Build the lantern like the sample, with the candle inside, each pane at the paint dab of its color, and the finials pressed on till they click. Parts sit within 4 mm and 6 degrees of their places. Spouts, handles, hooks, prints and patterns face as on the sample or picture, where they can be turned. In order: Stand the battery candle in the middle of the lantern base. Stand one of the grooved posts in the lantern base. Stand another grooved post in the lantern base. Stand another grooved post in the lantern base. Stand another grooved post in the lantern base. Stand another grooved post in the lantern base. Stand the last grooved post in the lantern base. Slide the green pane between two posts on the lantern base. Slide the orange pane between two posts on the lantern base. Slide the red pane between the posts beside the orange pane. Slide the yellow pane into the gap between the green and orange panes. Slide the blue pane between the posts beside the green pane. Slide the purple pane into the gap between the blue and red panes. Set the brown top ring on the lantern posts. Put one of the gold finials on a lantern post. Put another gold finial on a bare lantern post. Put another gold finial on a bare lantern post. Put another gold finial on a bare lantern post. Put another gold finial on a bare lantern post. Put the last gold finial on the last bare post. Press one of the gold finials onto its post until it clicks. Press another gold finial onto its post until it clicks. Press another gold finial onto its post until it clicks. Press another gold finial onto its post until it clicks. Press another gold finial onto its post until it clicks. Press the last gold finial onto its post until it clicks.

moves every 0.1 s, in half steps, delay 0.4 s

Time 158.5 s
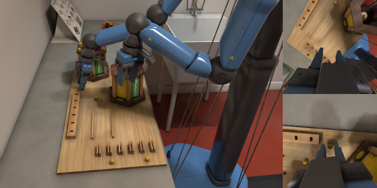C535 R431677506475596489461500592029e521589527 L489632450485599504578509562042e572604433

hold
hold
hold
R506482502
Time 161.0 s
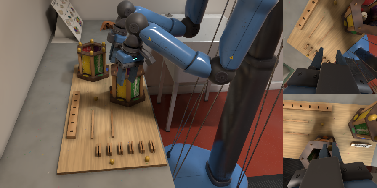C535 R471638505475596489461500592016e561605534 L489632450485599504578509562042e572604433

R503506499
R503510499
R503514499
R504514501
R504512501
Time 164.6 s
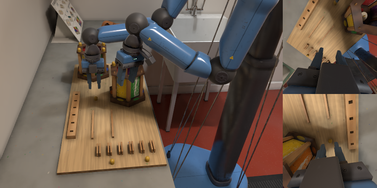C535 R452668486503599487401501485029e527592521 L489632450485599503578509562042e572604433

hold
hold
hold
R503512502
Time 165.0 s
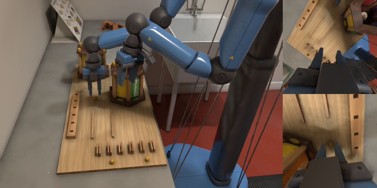C535 R452673486502599486401500486029e526591521 L489632450485599504578509562042e572604433

R504526501
R504530501
R504526501500500500471
R504516501
R506506502
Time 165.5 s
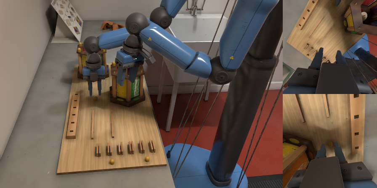C535 R452675487502599486401500486029e525591520 L489632450485599504578509562042e572604433

hold
hold
hold
hold
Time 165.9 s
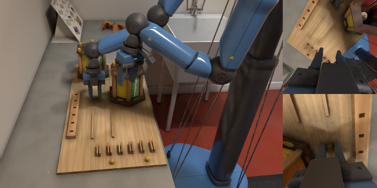C535 R452680486502599487401500486017e522589519 L489632450485599504578509562042e572604433

R503482502
R503464502
R504434501
R504406501
R504388501
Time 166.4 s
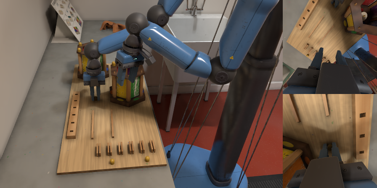C535 R452680486502599487401500486016e523590520 L489632450485599504578509562042e572604433

R510382499500502500500
R524394499500508500500
R545414501499514497500
R570436503499522497500
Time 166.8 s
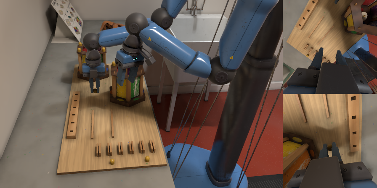C535 R452663487501599486401500486016e529593522 L489632450485599504578509562042e572604433

R587456502500528500500
R582474503500526500500
R561488502501520498500
R535502501501512498500
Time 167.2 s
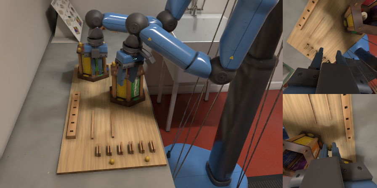C535 R459642487500599486400500494016e537598523 L489632450485599504578509562042e572604433

R514512500
R503514499
R503510499
hold
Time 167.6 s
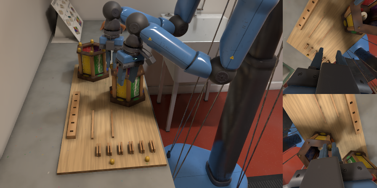C535 R474637487498599487401499512016e548602526 L489632450485599504578510562042e572604433

hold
hold
hold
R502506501
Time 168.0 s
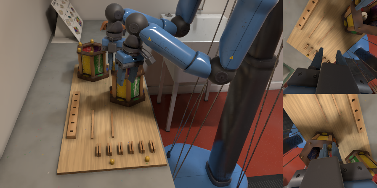C535 R474639487498599487401500512016e548602526 L489632450485599504578509562042e572604433

R502510501
R503512499
R504512501
R504512501
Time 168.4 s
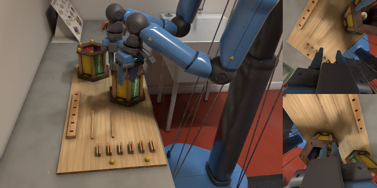C535 R475639487498599487401500512016e549602527 L489632450485599504578509562042e572604433

R503510499
R502506501
R502504501
hold
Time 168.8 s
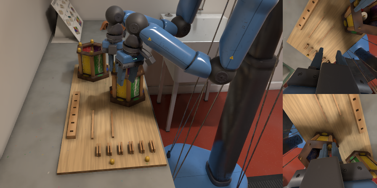C535 R475641487498599487401500512016e549602527 L489632450485599504578509562042e572604433

R503500499
R503500499500500500514
hold
hold
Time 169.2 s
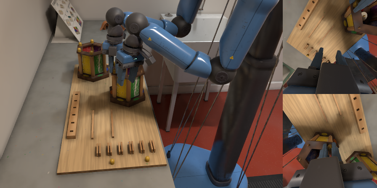C535 R475643487498599487401500512016e549602527 L489632450485599504578509562042e572604433

hold
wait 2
R502498501 L504502498500500500487
R504486501 L500510488
R503474502 L498520475
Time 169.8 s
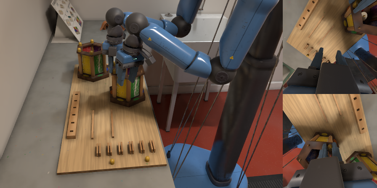C535 R475643487498599487401500512030e549602527 L489632450485599504578509562042e572604433

R498474511500504500500 L496536452501500498500
R492480523502512501500 L493552431504500498500
R484486547503522502500 L489564414504500498500
R476488570506530502500 L487568406
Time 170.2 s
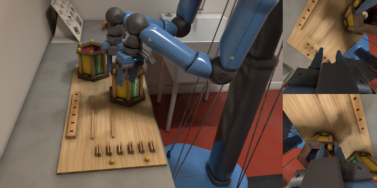C535 R475641487498599487401500512030e549602527 L489633449486599504578509562038e573605432

R468488589506538502500 L488570404501500498500
R464486599508542503500 L487570406504502498500
R467486595507542504500 L487572403504500498500
R470488583507536504500 L487570403502500497500
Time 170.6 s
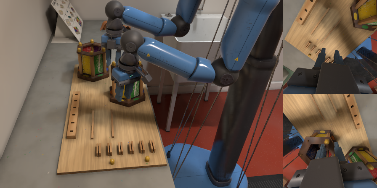C535 R472636495496599489403499524030e548602529 L486645432488599506578506562029e574605430

R478490560505526503500 L489564411501500498500
R489494536503516502500 L489556421501500498500
R496498517502508501500 L494540443
L497524465500500500500
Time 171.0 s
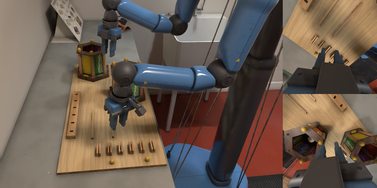C535 R464633515491600495415495552030e545601532 L483661411490599509579502562029e567603425

L500510486
L502502497
hold
hold
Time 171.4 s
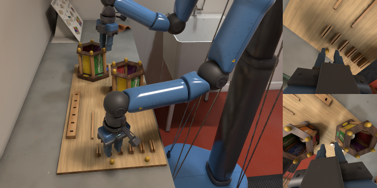C535 R461632522490599498421493561030e544601533 L480672396492599511579500561029e561601420

hold
hold
L502512501
L502526501
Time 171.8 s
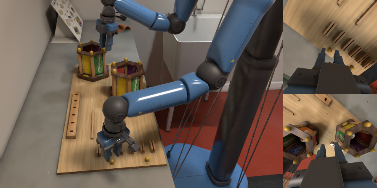C535 R461632522490599498421493561030e544601533 L480673395492599511579500561029e560601419

L502532501
L502530501500500500471
L504520501
L504508501
hold
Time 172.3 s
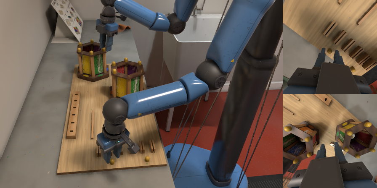C535 R461632522490599498421493561030e544601533 L480677395492599511579500561029e559601419

hold
hold
hold
hold
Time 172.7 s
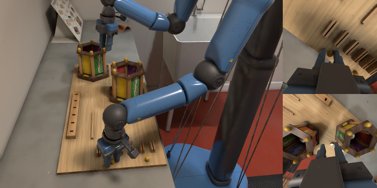C535 R461632522490599498421493561030e544601533 L480680395492599511579500561021e559601419

L502484501
L502466504
L506452520
L507444540
L510444569
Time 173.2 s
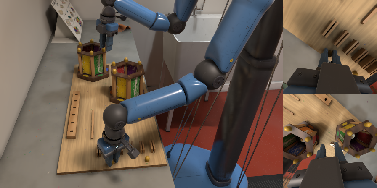C535 R461632522490599498421493561030e544601533 L480680395492599511579500561016e559601419

L514452595
L516456611
L516456618
L515456620
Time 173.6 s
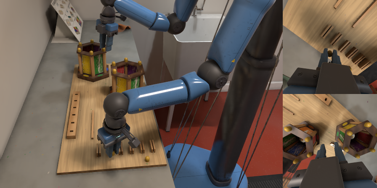C535 R461632522490599498421493561030e544601533 L480669401491599510579500561016e564603423

L516456618
L516456618
L515454620
L515454620
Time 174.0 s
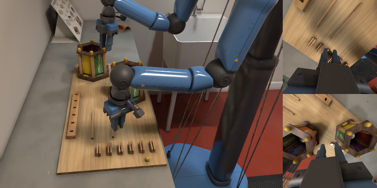C535 R461632522490599498421493561030e544601533 L484658426491599510579501561016e571604429

L515456620
L515456617
L513458611
L510466590
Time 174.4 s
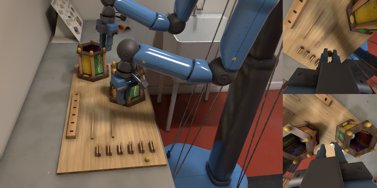C535 R461632522490599498421493561030e544601533 L487648451491599510579501561016e572604433

L509478563
L506494535
L504508512
L502512501
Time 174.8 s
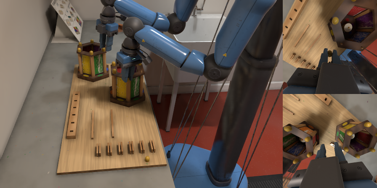C535 R461632522490599498421493561030e544601533 L490639475491599510579500561016e567603439

L502508501
hold
hold
hold
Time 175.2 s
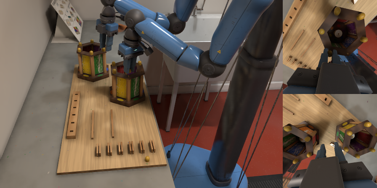C535 R461632522490599498421493561030e544601533 L491638482492599511579500561016e566603440

L503504499
L503510499
L503514499
L503514499
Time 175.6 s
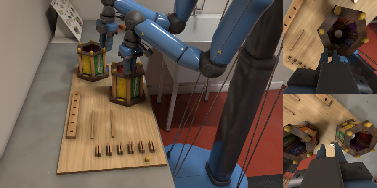C535 R461632522490599498421493561030e544601533 L490639482492599511579500561016e566603440

L503512499
L503512499
hold
hold
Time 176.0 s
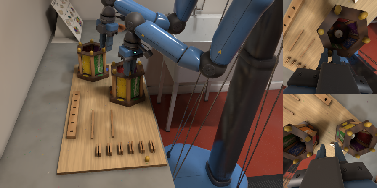C535 R461632522490599498421493561030e544601533 L490641482492599511579500561016e567603440

L502500501
hold
L502500501500500500513
hold
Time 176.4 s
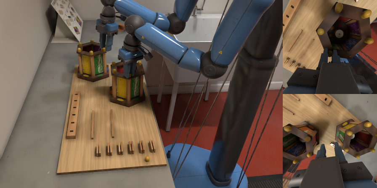C535 R461632522490599498421493561030e544601533 L490643482492599511579500561016e567603440

hold
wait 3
L503498499
L503486499
L503472499
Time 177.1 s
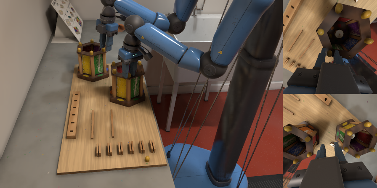C535 R461632522490599498421493561030e544601533 L490643482492599511579500561029e567603440

L504466493
L508472481
L515496459
L520520437
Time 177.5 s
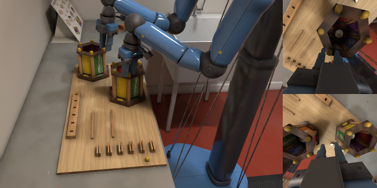C535 R461632522490599498421493561030e544601533 L490639482492599511579500561029e566603440

L526538409
L529546393
L533550388499500502500
L534550386
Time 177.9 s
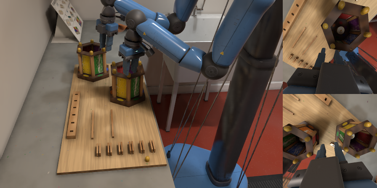C535 R461632522490599498421493561030e544601533 L492638473492599511579500561029e570604437

L534550386
L532552385
L532552385
L531550387
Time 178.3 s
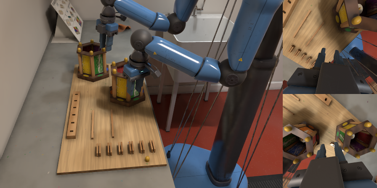C535 R461632522490599498421493561030e544601533 L499648448491599511579500561029e584606430

L532550385
L531550387
L526544402
L520538422
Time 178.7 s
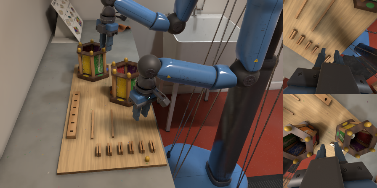C535 R461632522490599498421493561030e544601533 L505659423491599512579500561029e591605431

L514536452
L507530478
L503518492
hold
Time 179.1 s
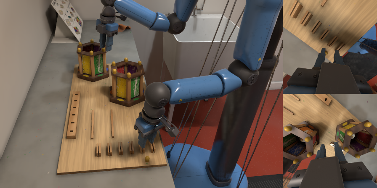C535 R461632522490599498421493561030e544601533 L510669402491599512579500561029e589605432

L503502499500500500500
L502500501
L502502501
L503514499
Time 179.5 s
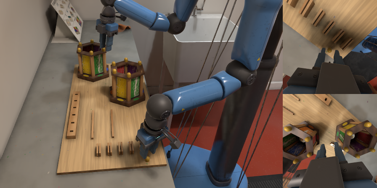C535 R461632522490599498421493561030e544601533 L511673399491599511579500561029e588606431

L503526499
L500532500
L502530501500500500471
L503520499
L503508499
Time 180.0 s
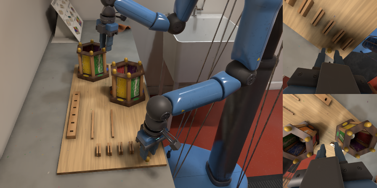C535 R461632522490599498421493561030e544601533 L511676399491599511579500561029e588606431

hold
hold
hold
hold
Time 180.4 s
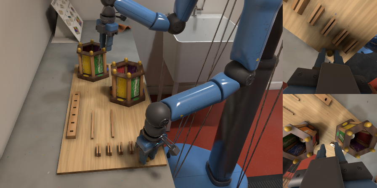C535 R461632522490599498421493561030e544601533 L511680399492599511579500561029e587606431

hold
L502488501
L502472504
L502456516
L500446533500502500500
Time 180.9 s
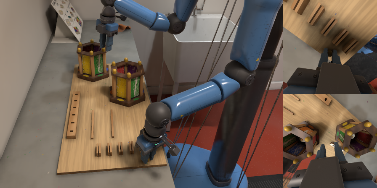C535 R461632522490599498421493561030e544601533 L511680399491599511579500561016e587606431

L498448561500506500500
L496456586500508500500
L494460604502508501500
L492460612502510501500
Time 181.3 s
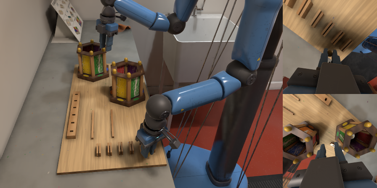C535 R461632522490599498421493561030e544601533 L511671403491599511579500561016e590605432

L492462614503510499500
L492462614503510499500
L492460614502510501500
L492460614502508501500
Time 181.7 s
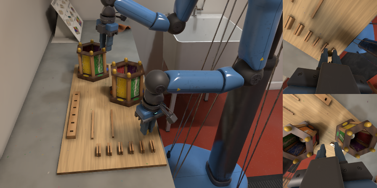C535 R461632522490599498421493561030e544601533 L509661424492599510583501556016e595605432

L491460616503508499500
L491460616503510499500
L491458616503510499500
L492460614501510498500
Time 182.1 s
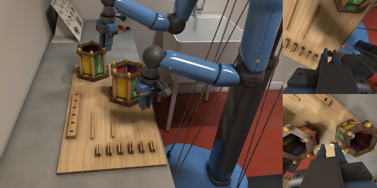C535 R461632522490599498421493561030e544601533 L508652448492599511587501550016e593605429

L494462611500508500500
L494464604502508501500
L494470582503508499500
L496482557
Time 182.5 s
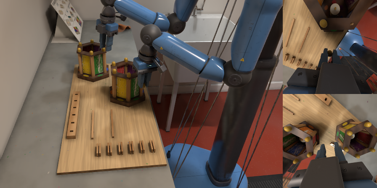C535 R461632522490599498421493561030e544601533 L506643473494599512590500544016e581605432

L499496531
L501508510502502501500
L502512501
L503508499
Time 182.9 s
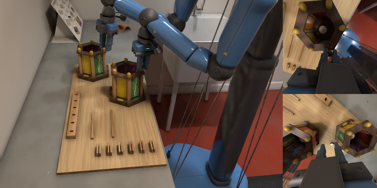C535 R461632522490599498421493561030e544601533 L504637491494599513592500540016e572604440

L503504499
hold
hold
hold
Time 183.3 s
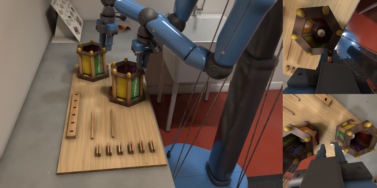C535 R461632522490599498421493561030e544601533 L504638493494599513592500539016e572604440

L502504501
L503510499
L503512499
L502514501
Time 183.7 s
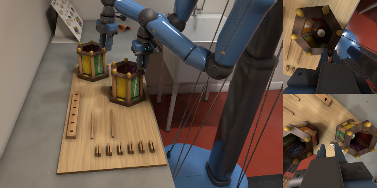C535 R461632522490599498421493561030e544601533 L504639493494599513592500539016e572604440

L502514501
L503512499
hold
hold
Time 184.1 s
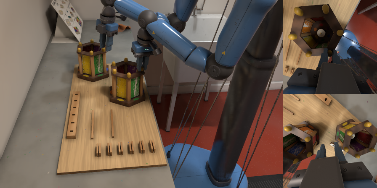C535 R461632522490599498421493561030e544601533 L504641493494599513592500539016e573604440

hold
L503500502500500500513
hold
hold
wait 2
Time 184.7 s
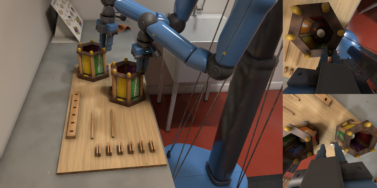C535 R461632522490599498421493561030e544601533 L504642493494599513592500539016e573604440

hold
R503500507500502500500 L503494499
R504500519500504500500 L503484499
R504500541500510500500 L502478501496498499500
R504500567500518500500 L503480499491494496500
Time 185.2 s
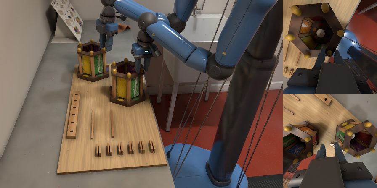C535 R461632522490599498421493561030e544601533 L504642493494599513592500539029e573604440

R506500590500524500500 L503486499486490493471
R507500603502528501500 L503492499482488491500
R506502604502528501500 L504496501486490493500
R505502594500524500500
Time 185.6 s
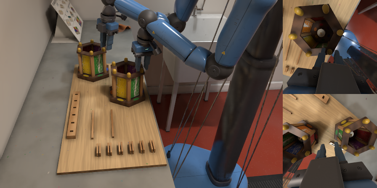C535 R461632528490599499425493565030e545601536 L504639492495599511592500540029e571604441

R504500574500520500500
R504498548502514501500
R505500525
R503500509
